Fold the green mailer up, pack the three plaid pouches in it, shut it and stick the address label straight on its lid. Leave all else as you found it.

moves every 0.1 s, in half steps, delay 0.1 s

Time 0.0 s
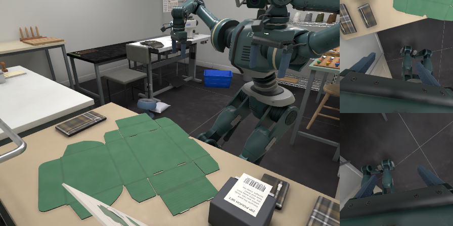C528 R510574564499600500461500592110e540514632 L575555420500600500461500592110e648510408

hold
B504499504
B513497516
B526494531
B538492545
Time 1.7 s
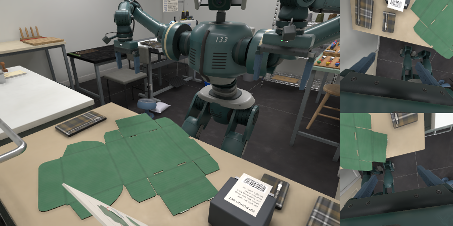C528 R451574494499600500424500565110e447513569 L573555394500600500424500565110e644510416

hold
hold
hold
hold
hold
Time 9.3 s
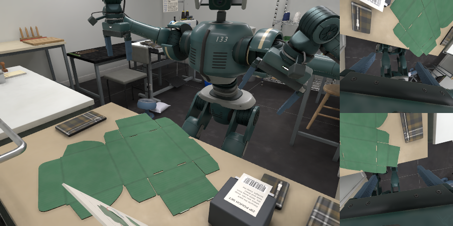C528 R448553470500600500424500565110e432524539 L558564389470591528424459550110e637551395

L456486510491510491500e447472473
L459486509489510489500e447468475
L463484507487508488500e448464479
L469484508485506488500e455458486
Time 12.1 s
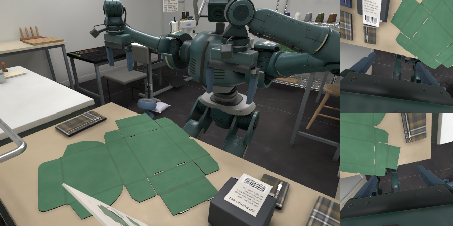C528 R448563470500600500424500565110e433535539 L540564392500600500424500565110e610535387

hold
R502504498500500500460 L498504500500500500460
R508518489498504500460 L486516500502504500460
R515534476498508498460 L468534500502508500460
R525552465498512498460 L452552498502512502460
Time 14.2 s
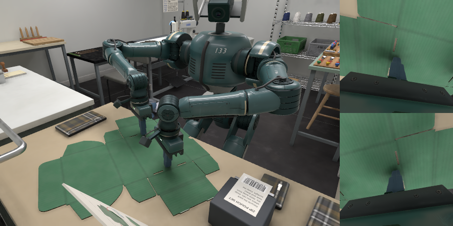C528 R471624438504600492454509588000e433554507 L496624391497600508455491589000e572560383

L500514500
hold
hold
R498512502502496498500 L503512504502496500500e502498498
R496510501502492498500 L511512510502490500500
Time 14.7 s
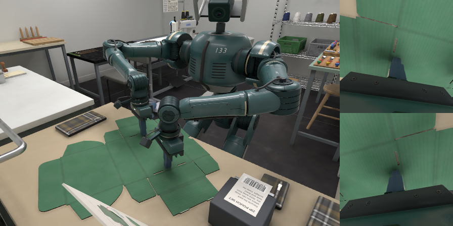C528 R471624438503600492453509588000e433555507 L496624391496600507455491589000e572560383

R492510503500486498500 L520512519502484498500
R488510502500480500500 L529512526503480496500
R486510500500476500500 L533512529503476496500
R486510500500474500500 L534512531502474498500
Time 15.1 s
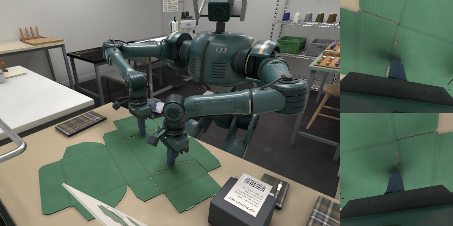C528 R470624438505600493443509582000e432555507 L499624394494600506444491583000e576559383

R488510500500474500500 L534512533503474496500
R490510499500476500500 L532512532504476497500
R490510499500480500500 L527512528504480499500
R492510499500484502500 L523512525502484498500
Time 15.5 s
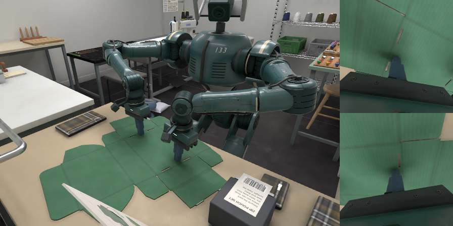C528 R468624438507600493430510570000e432555508 L505624400493600505430491571000e581558382

R492510499502488500500 L516512518503488496500
R494510499502492500500 L511512511
L507512507
hold
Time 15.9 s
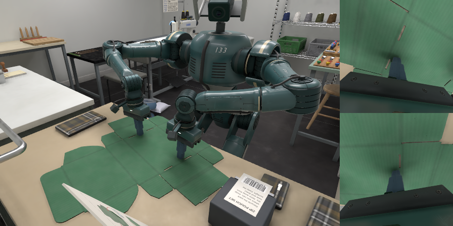C528 R467624438507600494425509565000e432556508 L507624402492600505426491566000e583558381

hold
R494492503500500500500 L508492499
R489478511500502500500 L513476490
R482472530500508500500 L517472464500508500500
R475478549500516500500 L520480442500518500500
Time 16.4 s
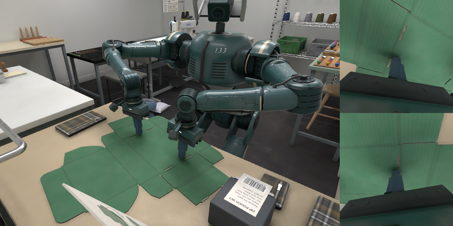C528 R466622439507600494425509566000e432555510 L509622401493600506426491566000e585557381

R470490559500520500500 L522490428500520500500
R472500557500520500500e489496567 L523500430500520500500
R478516545500516500500e493500550 L519514446500516500500e512502502
R486526528500510500500 L511528465500510498500
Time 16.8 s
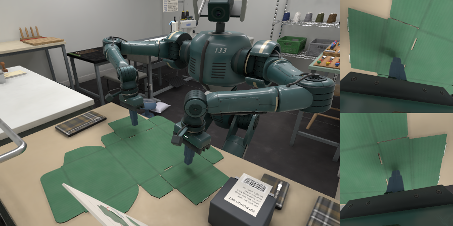C528 R460619450506600493435509575000e429553523 L513620387494600507436491576000e591557381

R494528513502506500500 L504530482
R497522504 L503526496
R498514500500498500500 L502514502
R496510497500496500500 L507512507500496500500
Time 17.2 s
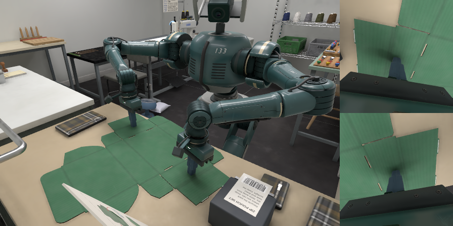C528 R458624454505600493439509578000e428555527 L515624383495600507439491579000e592559381

R491508495500490500500 L516512516500490500500
R485508490500486500500 L525512525502484498500
R481510489500482500500 L528512530502482498500
R481510487500482500500 L530512532502482498500
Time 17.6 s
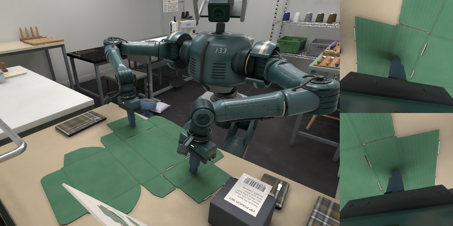C528 R457624453506600493434509574000e428555527 L517624385493600506434491575000e595558381

R483510488500484500500 L528512530503484496500
R487510488500486500500 L523512527503486496500
R489510490500488500500 L517512520502488498500
R491510493500492500500 L512512516504492499500
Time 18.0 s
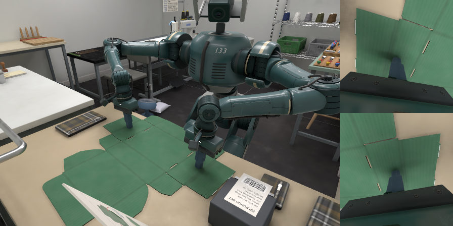C528 R454624451507600494425509566000e429555525 L522624390493600505426492567000e600558381

L509512511
hold
hold
hold
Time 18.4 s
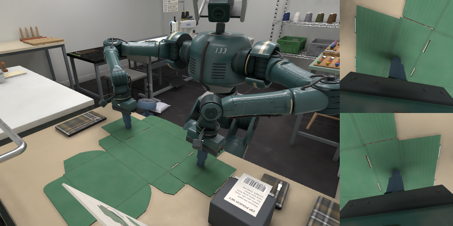C528 R453624451507600494423509563000e429556525 L523625392492600505424491564000e601559381

R497488496 L502486502
R491468493 L497462496
R474452482500502502500 L480450467500502500500
R453454474502504502500 L466460439498504498500e464476499
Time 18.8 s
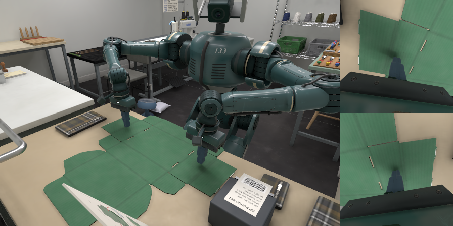C528 R452619449507600495423509563000e429555525 L523619391493600506424491564000e601557381

R434476463502504502500e505484474 L456482418499506496500
R426500462502506502500 L455498413498506498500
R434508465502506502500 L460506422498504500500
R445508473502504502500 L466506437496504499500
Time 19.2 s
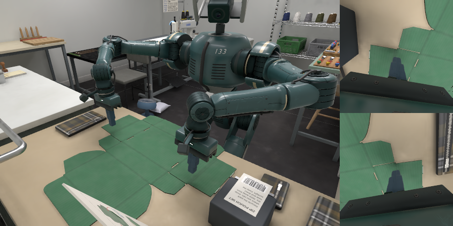C528 R437615442506600496426507567000e430552520 L513616373495600505426493567000e591555381

R458504478 L476504452
R474504486500502502500 L484504468498502500500
R487502492 L492504483
L497502496
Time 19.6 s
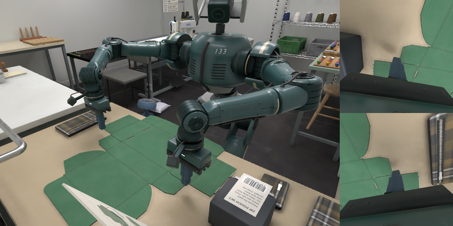C528 R430616438505600496427506568000e431553515 L509616364496600504428494569000e583556381

hold
hold
R500516500 L500514500
R498530498 L500530498
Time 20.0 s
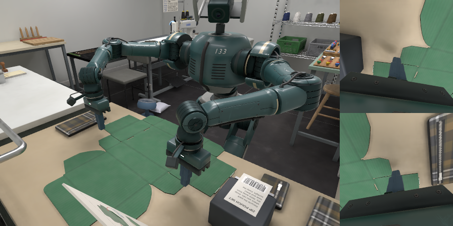C528 R430616437504600496427506568000e431553514 L508617364496600504428494569000e583556381

R499540496 L502540498
R499540496500498500500 L500540500
R498532498 L500532500
R498522498 L500522500
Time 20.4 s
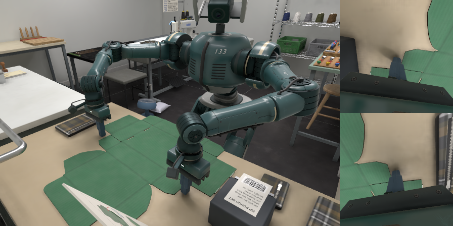C528 R429625437504600496426506567000e431557513 L508625363496600504428494569000e582559381

R498518498 L500516498
hold
hold
R507510491 L493510507
R514504486 L486502512
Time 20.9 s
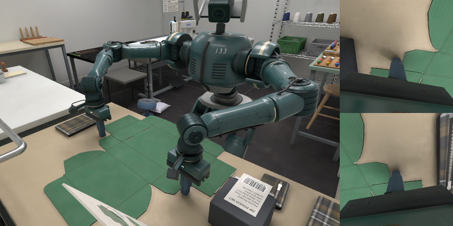C528 R429624437504600496426506567000e431557512 L508625363495600503428494569000e582560381

R516498484 L484496514
R511490489 L489488509
R509472491 L493472507
R512456487 L488458513
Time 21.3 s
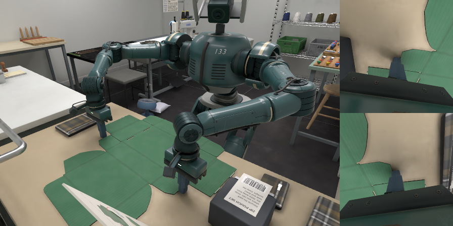C528 R431624435504600497427505568000e431557511 L507624365497600503428495569000e581560382

R518448482 L481448520
R523452479 L477452521
R507488495 L493488507
R486530514e494508515 L514530488
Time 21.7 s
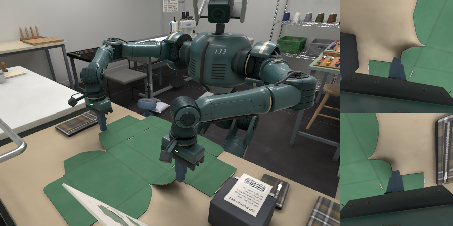C528 R433614433504600497427505568000e432553509 L505614367497600503428495569000e580555382

R482550518 L518550482
R489544511 L511546489
R498526502 L502528498
R507504495 L493502505
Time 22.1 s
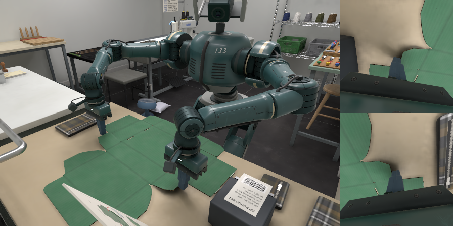C528 R430622435504600496426506567000e431556512 L507622365496600504428494569000e582559381

R511480489 L489480511
R514464486 L486466514
R523458477 L477458523
R532460470 L470458530
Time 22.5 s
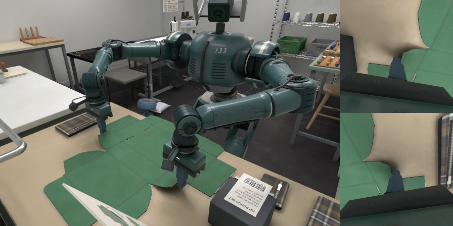C528 R432619434504600497426505568000e432554510 L506619366496600503428495569000e580557382

R541466461 L461466539
R548478456 L454478544
R548488456 L454490546
R546494458496500497500 L454494546504500503500
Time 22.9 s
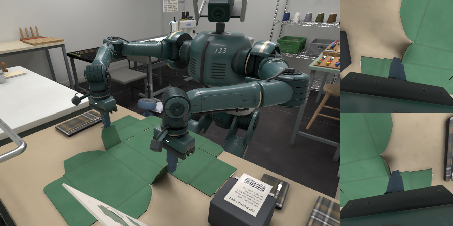C528 R440611427504600497426505567000e434551504 L498611373496600504428495569000e574554383

R546508460 L456508543e466500512
R543522461497500496500 L458522541503500504500e468504510
R539536465 L463534535
R532546472 L470546530
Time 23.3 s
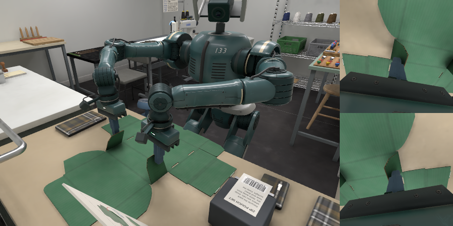C528 R450612418506600495426508567000e438552495 L488613383494600506428492569000e566554386

R521552481502500502500 L479552521500500498500
R512548487 L488550513498502498500
R505534495501500504500 L493534505496500497500
L498512502498500498500
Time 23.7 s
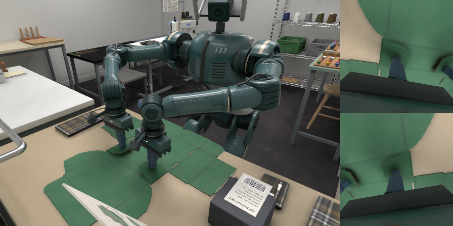C528 R455622413506600495427508567000e441557490 L483623388495600505428492569000e561559388

R496482503497498494500 L503482496506500503500
R490442511492498487500 L511442491511500510500
R494404517496500497500e488450529 L519404494503500504500
R506398529507500507500e500438516 L529398506495502495500
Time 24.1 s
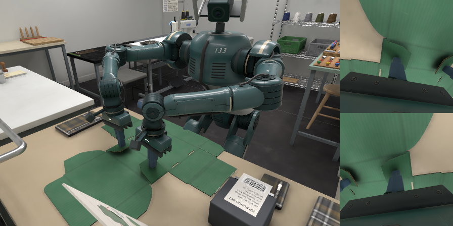C528 R454617414509599492427512567000e439555493 L484618387492599508428489568000e564557386

R515432567509500507500e486448545 L566430517493500491500
R520466608505500505500e466466586 L605464526495500493500
R525488630 L627488531
R527498633 L631498533e623492486
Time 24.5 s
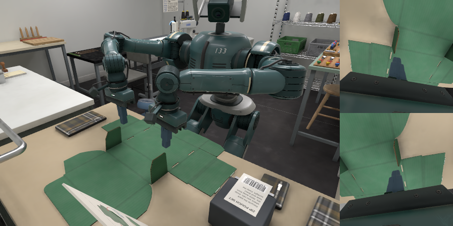C528 R456602428504600496426506567000e436544504 L499602390496600504428494569000e576548383

R525504632 L631504533
R526504637 L635506534
R527512635 L633514534
R524526620 L619526530
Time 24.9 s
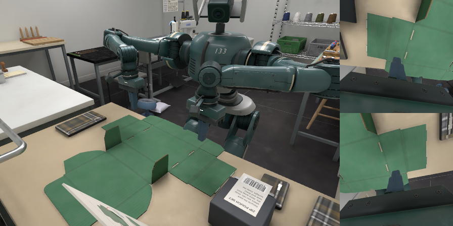C528 R462602458503600496426506567000e430545529 L527602397496600503428495569000e604549382

R517552583502500498500e503526571 L580552521
R509570541e500528534 L541572509
R502566514e499520506 L516568502
R501548504e499514496 L506548501
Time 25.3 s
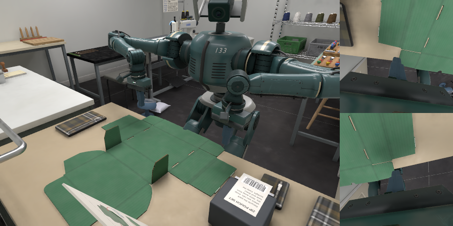C528 R465612476504600496426506567000e430551545 L545612402496600504428494569000e621555386

R500522502e498512500 L502522500
R500508502e500504498 L500508500
R500502500
L500500500
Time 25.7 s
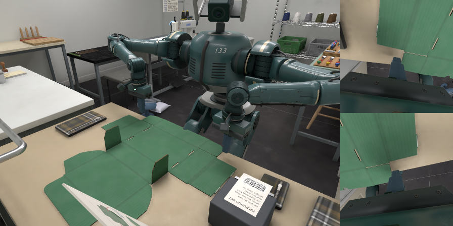C528 R465618477504600496426505567000e429553545 L546619402496600504428494569000e622557386

hold
hold
R500516500 L499518504500498500500
R500532498 L501534508
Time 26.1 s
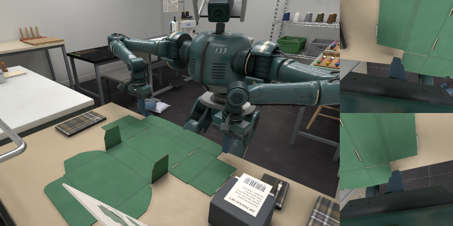C528 R465618476504600496426505567000e429553545 L546619402496600504428494569000e621557386

R500532498 L501532508500498500500
R502524498 L499522508
R507512493 L492510511
R514502488 L488502515
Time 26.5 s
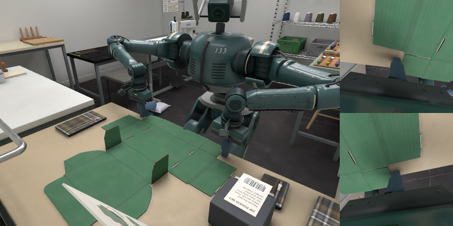C528 R466625476504600496426505567000e429556543 L546625404496600504427494568000e621559386

R512496487 L489496511
R507486493 L493486505
R507472491 L491472509e492482499
R511460489 L488460513502500502500
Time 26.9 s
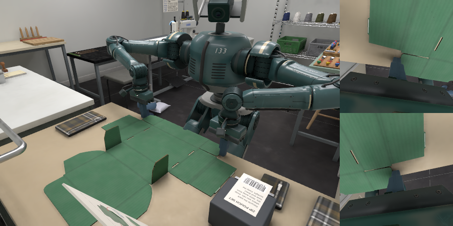C528 R467624475503600497426504567000e429555540 L545624405497600503427496568000e618559385

R518450482 L480448517
R523452481e501472478 L477452521
R505488495 L495490505
R484530514 L516532484
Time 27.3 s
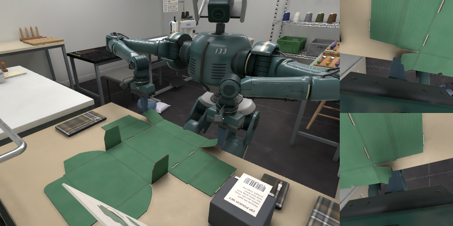C528 R470614472503600497426504567000e429550538 L542614408497600503427496568000e615553384

R482548518 L518548482
R490544511 L511544489
R500526502 L502526498
R505504495 L493504505
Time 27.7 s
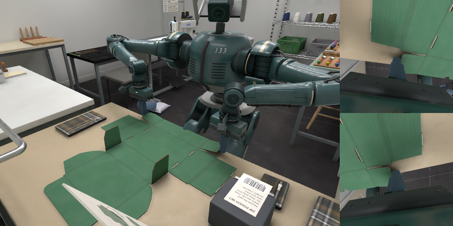C528 R467622475504600496426505567000e429555542 L545622405496600504427495568000e619557385

R511482489 L489480511
R514466486 L484466514
R523458479 L475458523
R530458470 L468460530
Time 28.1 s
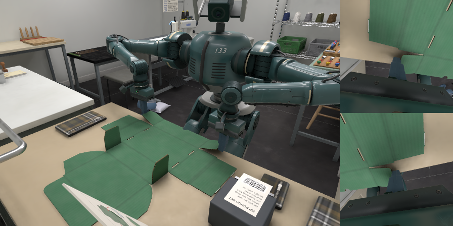C528 R468619473504600497426505567000e429553539 L543619407497600504427495568000e617556385

R539466463e503472444 L461468537
R546476458 L454478542
R546488456498500498500 L452486542502500502500
R546494458497500496500 L452492544503500504500e440484494
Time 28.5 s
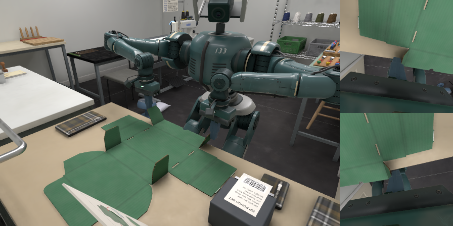C528 R476611466504600497426505567000e429548528 L536612414497600504427495568000e606552382

R544508457497500496500 L454508544503500504500
R541522461496500497500 L458520541503500504500
R539536465 L463536535
R532544472 L468546530
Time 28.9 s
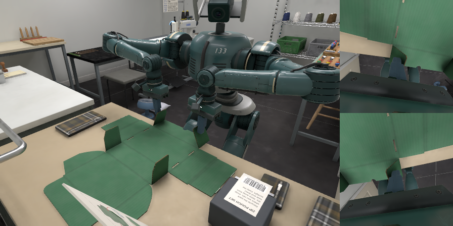C528 R486612457506600494426508567000e431548514 L526613423494600506427492568000e593551381

R523550481500500500500 L477550521498500500500
R511548489502500502500e510516467 L488548513498500498500
R507534495504500503500 L495534505498500498500
R500512498 L500512500498500498500
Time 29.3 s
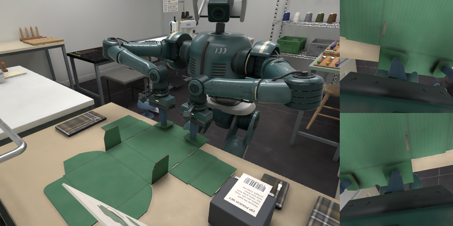C528 R491622453505600495426507567000e434552505 L520623428495600505427493568000e583556381

R496480503495500493500 L505480495505500505500
R489440509489500489500 L510440489511500510500
R483406506497500496500 L508406485503500504500
R474406501507500507500 L503406474495500493500
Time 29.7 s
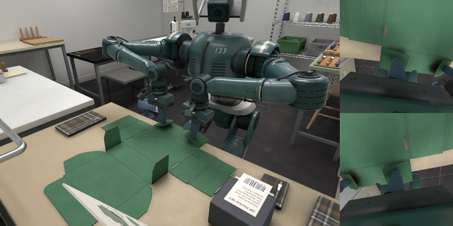C528 R490617453509599492427512567000e432550510 L521617427491599508427488567000e588554381

R440434510509500509500 L516434440493500491500e527464506
R406462528 L537462406495500493500e568484503
R386484539 L551484390e592506504
R379498545 L554498382e592518508
